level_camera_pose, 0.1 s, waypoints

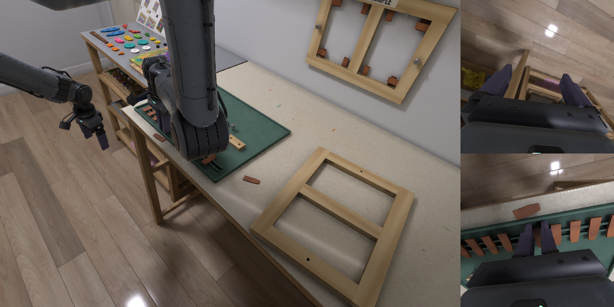R -190 570 708, 0 100 1, -68 -1 74, 17. L -479 701 767, 0 100 0, -81 0 58, 94. Base. Camera 1395, 4 69 72, 100 -6 0
R453642427500600501432499574017 L380675442500600500419500558094 B500500500

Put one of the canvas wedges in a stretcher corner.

R453642427500600500432501573017
